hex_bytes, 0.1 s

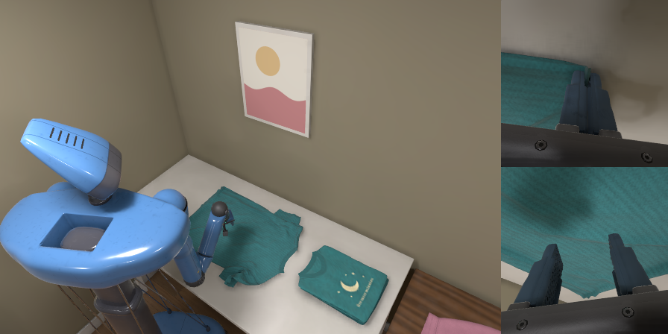R -232 1355 1176, 0 93 38, -94 13 -31, 50. L -551 1463 1222, 11 98 14, -79 1 61, 4. Base. Camera 2286, -5 64 77, 100 8 0

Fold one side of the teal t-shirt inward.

8018008048008008007787FE8108037EB8157E8FFF800800800
